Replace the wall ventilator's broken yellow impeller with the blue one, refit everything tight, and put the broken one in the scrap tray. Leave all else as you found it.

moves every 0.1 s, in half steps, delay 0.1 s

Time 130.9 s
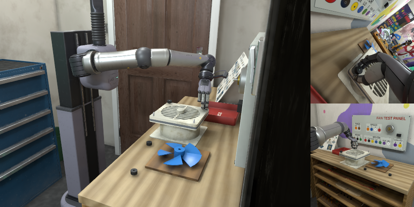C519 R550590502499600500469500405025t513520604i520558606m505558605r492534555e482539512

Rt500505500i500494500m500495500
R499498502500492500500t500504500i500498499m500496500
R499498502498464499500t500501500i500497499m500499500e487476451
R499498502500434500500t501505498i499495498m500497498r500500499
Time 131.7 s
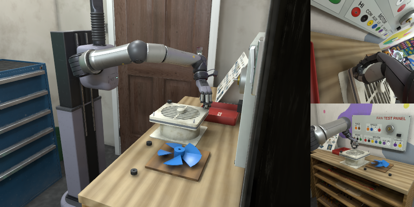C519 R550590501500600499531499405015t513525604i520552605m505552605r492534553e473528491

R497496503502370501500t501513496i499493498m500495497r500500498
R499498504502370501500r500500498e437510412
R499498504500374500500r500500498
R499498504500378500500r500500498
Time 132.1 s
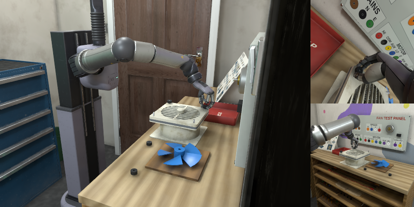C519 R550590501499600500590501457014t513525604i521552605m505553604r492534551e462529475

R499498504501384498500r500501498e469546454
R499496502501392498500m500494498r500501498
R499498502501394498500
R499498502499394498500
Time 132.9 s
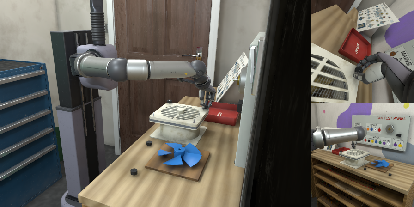C519 R550590501499600499558501582014t514525604i521552605m505552605r492536547e467547476

R499498504501422498500
R497498503500452500500
Rt499513496m500495498
hold
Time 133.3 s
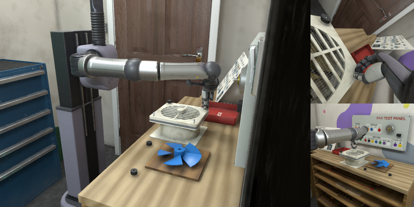C519 R550590501500600501518499598014t514525604i521552605m505552605r492536547e476547490

hold
hold
R499496502498510499500t500509498i498495499m500496499
R499496502498524499500t500503500i500499500m500499500
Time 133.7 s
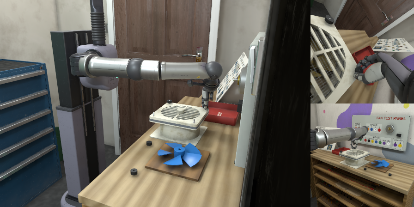C519 R550590501500600500517500599014t513525604i521552605m505552605r492536547e476547489

R499498502498550499500t500499500i500501500m500501500e452504420
R499498502500574500500t500498500i500502500m500502500
R499498502501596498500t500497500i500504500m500503500
R498498501501610498500t501497500i500504500m500504500
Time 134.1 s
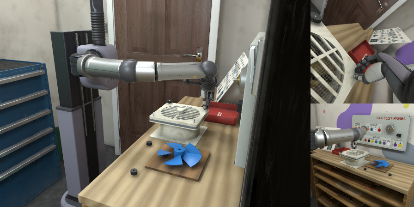C519 R550590501499600499549501587019t512523604i521554606m505554605r492536547e466546475

R496498505501612498500
R496496507502608499500e461440475
R498496508503604497500i500502500r500499502
R498498506502602499500t500499500m500501500r500499504
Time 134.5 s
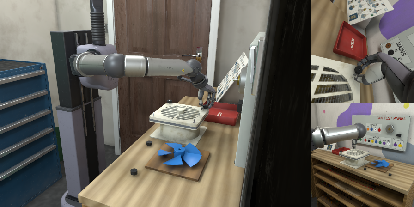C519 R550590501499600499593501537025t513520604i521557606m505558605r492536547e459536469

R501498504501606498500t499499500i499502500r500498505e514442533
R501498502501614498500r500498505
R501498502501620498500r500499504
R501496502501624498500m500501500r500500503e552478573
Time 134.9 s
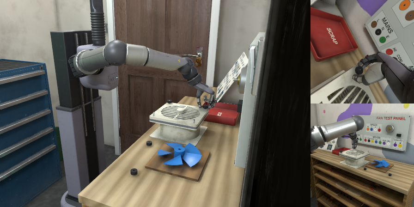C519 R550590501499600500596501472027t513520604i520559606m505558605r492534553e463526477

R501496502499626498500
R501496502499628498500e563512588
R499498502498628499500r500500501
R499500504500626500500
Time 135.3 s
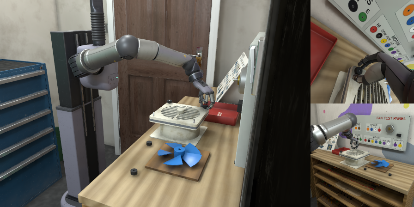C519 R550589501500600500548500412027t513520604i520559606m505559605r492534555e473527492

R497500503500616500500
R497498503498602499500
R497498503498576499500
R497498503500542500500
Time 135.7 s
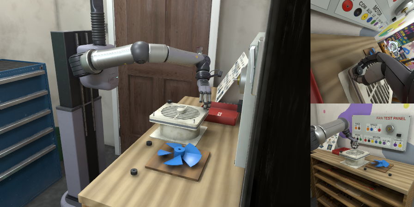C519 R550590501500600500481500402027t513520604i520559606m505559605r492534556e482537510

hold
hold
hold
hold
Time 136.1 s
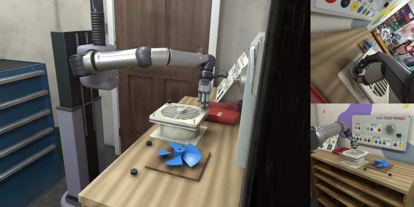C519 R550590502499600500469500405027t513520604i520559606m505559605r492534556e482539512

Rt500505500i500494500m501495500
R500498500498498499500
R498498499498496499500t500505500i500493500m500495500
R498498499500490500500t500504500i500495500m500495500
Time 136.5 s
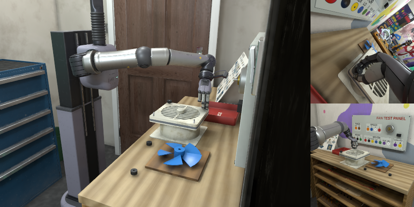C519 R550590502500600499470499405018t513524605i520554606m506555605r492534556e482539512

R500498500500464500500t500499500i500498499m500498500e483472450
R499498502500434500500t500505498i499497498m500498499r500500499
R499498502501406498500t501511497i499495498m500497498r500500497
R498496501502386499500e448442396
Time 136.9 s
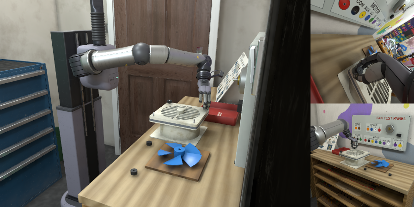C519 R550590501500600499504499400016t513524604i520552605m505553605r492534555e478531501

R497496503502374501500
R497496503502370501500t501511497i499495499m500496499r500500498e435474397
R498498501500368500500t501513496i499494498m500495498r500500498
R498498501500368500500i499493498r500500498e438510410
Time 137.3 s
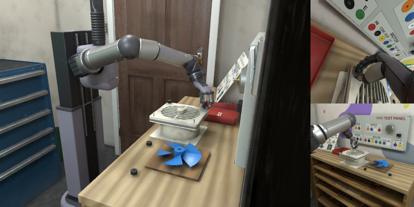C519 R550590501500600500574500432015t513525604i520552605m505553605r492534552e467525483

R499498502500372500500t500513496r500500498
R499498502500378500500r500500498
R499498502501386498500r500500498e470548452
R499498502501394498500
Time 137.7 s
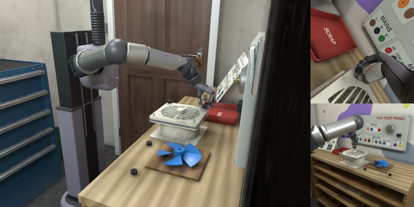C519 R550590502499600500600501503015t513526604i520552605m506554605r492534549e459530471

R500498500501396498500t500510497i499494498r500501498
R500498500500394500500t500509498i499495499m500496499
R499498502500388500500t500511497i499494498m499495498e535566522
R499498502500380500500t500513496i499493498m499494498r500501499
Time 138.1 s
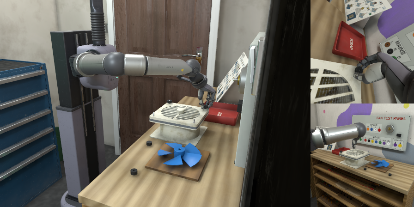C519 R550590501499600500578501562015t513525604i520552606m505553605r492535547e461542470

R499498502501384498500
R501498502501400498500m500495498
R499498504500422500500i498493498r500501500
R498498506500452500500
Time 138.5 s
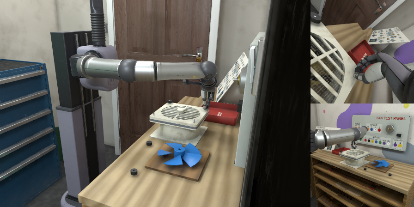C519 R550590501500600500526500596015t513525604i521552605m505553605r492536547e474547485

hold
hold
hold
Rt500512496i499494498
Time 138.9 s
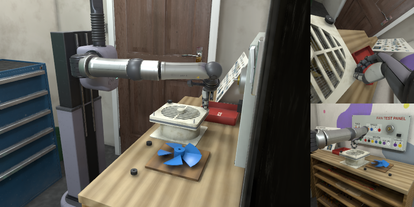C519 R550590501500600501517499599015t513525604i520552605m505553605r492536547e476547490

R499498504498508501500t500506498i500497499m500498499
R499498504498522501500t501500500i500501500m500501500
R499498502498550501500t500499500i500502500m500502500
R498498501498574499500t500498500i500504500m500503500
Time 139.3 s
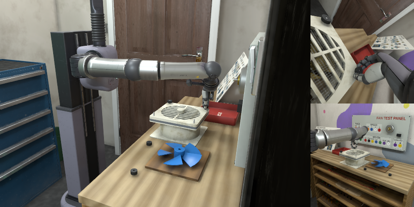C519 R550590501499600500530501595018t513523604i520553605m505553605r492536547e473547484

R497496503499596498500t500497500i500504500m500504500
R495496503501610498500t500497500i500504500m500504500e432454429
R496496505502614499500t500498500i500504500r500499502
R498498508502610499500r500498505e465432484
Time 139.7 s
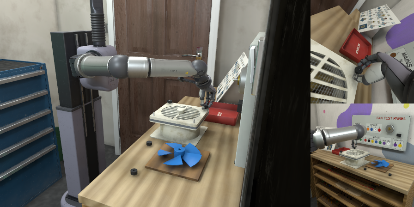C519 R550590501499600498581502559025t513520604i520558605m505558605r492536547e461539471

R498498508503604497500m500501501r500498505
R500498506502600499500r500498505
R499498504502602499500r500499504e514426547
R501498502501608498500
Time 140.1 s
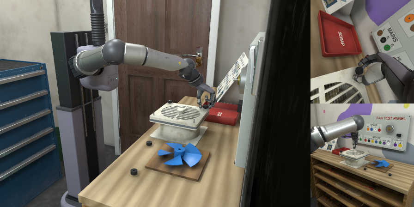C519 R550590501499600500600501499027t513520604i520559605m505559606r492534553e460525474

R501498502499616498500r500500502e538456573
R501496502499624498500
R500496500501628498500
R499496502501628498500e558512591
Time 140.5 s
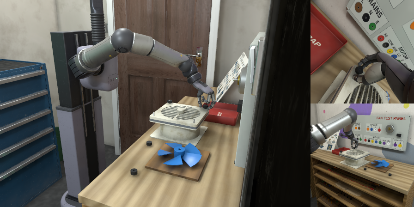C519 R550590501500600500573500432027t513520604i520559605m505559606r492534555e467519488

R499498502498628499500
R499500504498626499500
R498500506498616499500e554570588
R499498504500602500500
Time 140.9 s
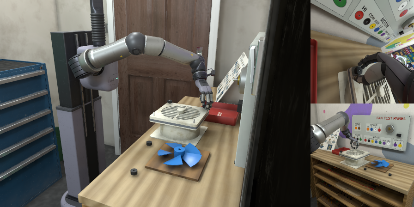C519 R550589501500600500504500400027t513520604i520559605m505559606r492534555e478527505

R497498503500578500500
R496498501500546500500
hold
hold
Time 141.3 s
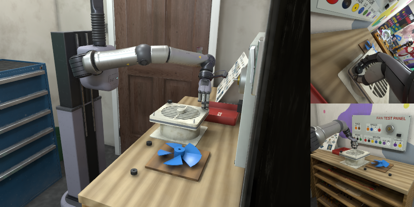C519 R550590502500600500469500405027t513520604i520559605m505559606r492534555e482537514

hold
hold
Rt500505500i500495500m500494500
R499498502500498500500
R499498502500496500500i500495500m500494500
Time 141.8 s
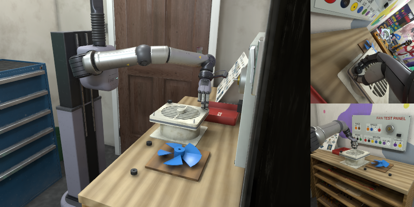C519 R550590502500600500469500405023t513522604i520557605m505556606r492534555e482537514

R500498500500490500500t500504500i500495500m500496500
R500498500500464500500t500504500i500499500m500499499
R500498500500434500500t500502499i499498499m500498498e472434438
R498498501500406500500t501507498i499496499m500495498r500500499
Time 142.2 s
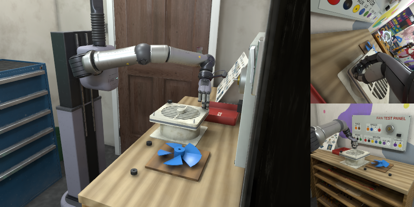C519 R550590501499600500482499402017t513525605i520554606m505553606r492534555e480531509

R498498501500386500500t501512496i499493498m500493497r500500497e446426410
R497498503502374501500t501514495
R497498503502368501500t501515495i499494498m500493497e436460401
R497498503502368501500t500514496m500493498r500500498
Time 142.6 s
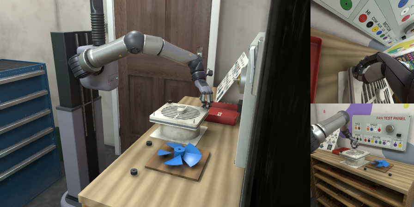C519 R550590501499600500550500414015t513525604i520553605m505552605r492534553e470519493

R499498504502368501500r500500498e441506405
R498498506500376500500r500500498
R499498504501384498500e459544424
R499498504501390498500i499493498m500492497r500500498
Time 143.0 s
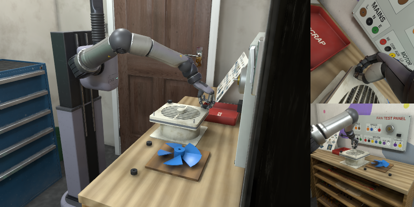C519 R550590501499600500597501476015t513526604i520553605m505552606r492534551e461522477

R499498502501396498500
R499498502500396500500
R499498502498396499500r500501498
R499498502500388500500e533584509
